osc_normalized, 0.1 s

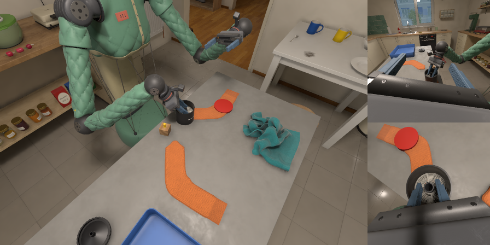R 673 -179 68, 46 42 -79, 67 -74 0, 33. L 695 28 307, -9 -99 -7, -95 11 -28, 110. Camera 1041 -668 729, -38 49 -78, 79 61 0

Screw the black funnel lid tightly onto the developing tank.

[-0.003, 0.000, 0.035, 0.000, 0.000, 0.000, 0.39, 0.004, -0.012, -0.007, 0.017, 0.034, -0.007, -1.00]
